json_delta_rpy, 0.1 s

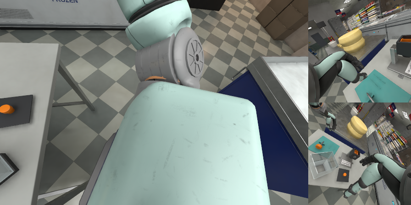R 404 -26 384, 0 0 -100, 100 0 0, 81, tips 13 -10 103, 18 89 104, 3 90 105. L 620 230 246, 16 -37 -91, -99 -9 -14, 13, tips 13 -27 104, 18 -52 105, 3 -52 105. Base. Head -75 62. Camera 101 -61 490, -5 -45 -89, -95 -26 18

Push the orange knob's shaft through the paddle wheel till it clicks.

{"base": {"forward": 9.6, "left": -30.5, "turn_left": 3.5}}
